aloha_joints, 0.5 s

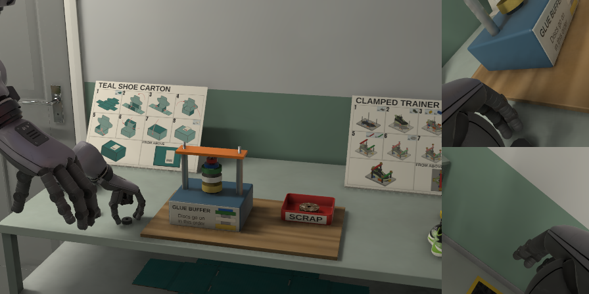R joints 8 35 122 30 -88 18, 487 -386 390, 0 0 -100, 100 0 0, 96, tips 15 -12 123, 26 105 124, 5 106 125, -16 106 122, -40 102 103. L joints -23 -2 80 -46 -41 81, 284 325 20, 0 0 -100, -65 -76 0, 41, tips 15 -19 124, 23 -76 125, 5 -76 125, -11 -40 65, -27 -37 59. Torso joints 736. Base. Camera 918 -1102 763, -23 91 -33, 97 25 0
[-0.393, -0.027, 1.396, -0.810, -0.711, 1.407, 0.43, 0.015, -0.019, 0.124, 0.023, -0.076, 0.125, 0.005, -0.076, 0.125, -0.011, -0.040, 0.065, -0.027, -0.037, 0.059, 0.131, 0.616, 2.133, 0.527, -1.533, 0.314, 1.00, 0.015, -0.012, 0.123, 0.026, 0.105, 0.124, 0.005, 0.106, 0.125, -0.016, 0.106, 0.122, -0.040, 0.102, 0.103, 0.736, 0.000, 0.000, 0.000]

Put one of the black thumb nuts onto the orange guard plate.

[-0.388, -0.024, 1.376, -0.820, -0.701, 1.425, 0.33, 0.015, -0.027, 0.123, 0.023, -0.069, 0.125, 0.005, -0.069, 0.124, -0.011, -0.041, 0.065, -0.027, -0.038, 0.059, 0.131, 0.617, 2.133, 0.528, -1.533, 0.314, 1.00, 0.015, -0.012, 0.123, 0.026, 0.105, 0.124, 0.005, 0.106, 0.125, -0.016, 0.106, 0.122, -0.040, 0.102, 0.103, 0.736, 0.000, 0.000, 0.000]
